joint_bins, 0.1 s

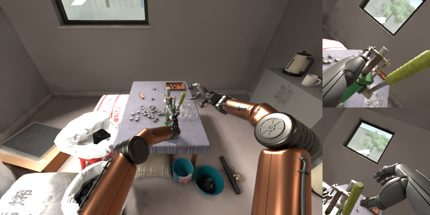R joints 19 48 13 71 -83 -31 62, 732 -188 465, 55 53 -64, 72 9 69, 50, tips 12 8 105, 18 71 105, 3 71 105, -10 72 102. L joints -11 89 20 49 9 -46 47, 763 -124 344, 72 -69 1, -69 -72 6, 24, tips 46 -87 62, 22 -120 82, 3 -128 86, -14 -122 82. Torso joints 29. Camera 64 -2 881, 79 -2 -61, -2 -100 0

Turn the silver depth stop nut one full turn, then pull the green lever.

128 128 128 128 128 128 128 160 128 128 128 128 128 128 128 128 128 128 128 128 133 124 128 135 111 133 141 66 128 128 128 128 128 128 128 128 128 128 128 128 128
